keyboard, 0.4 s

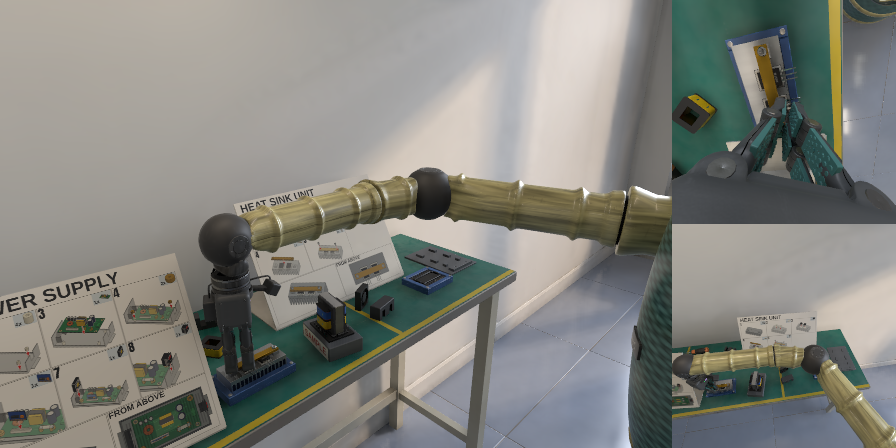R -184 499 694, 0 100 1, 24 1 -97, 8. Base. Camera 566, -1 33 94, 100 2 0

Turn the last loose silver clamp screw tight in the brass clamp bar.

> a1 s10 e39 x8
